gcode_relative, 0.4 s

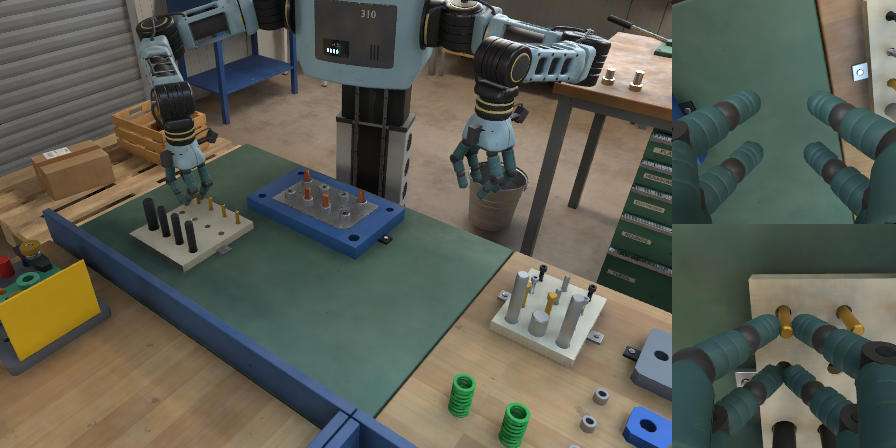R 492 -244 927, 0 0 -100, 30 95 0, 5, tips 19 -9 132, 19 12 132, -19 7 131, -19 -8 132. L 459 358 1067, 0 0 -100, 55 83 0, 27, tips 18 21 131, 19 -22 131, -19 -21 131, -19 21 131. Base. Camera 1346 405 1570, -77 -28 -57, -35 94 1

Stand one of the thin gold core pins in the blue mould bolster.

T1 G91 G1 X-0.2 Y-0.2 Z11.1 A0.0 B0.0 C0.0 S0.0
T1 M100 (thumb) 0.0 7.0 -3.9
T1 M100 (index) 0.0 -10.8 -5.6
T1 M100 (middle) 0.0 -9.7 -5.7
T1 M100 (ring) 0.0 9.6 -5.8
T2 G91 G1 X0.0 Y0.0 Z0.0 A0.0 B0.0 C0.0 S27.2
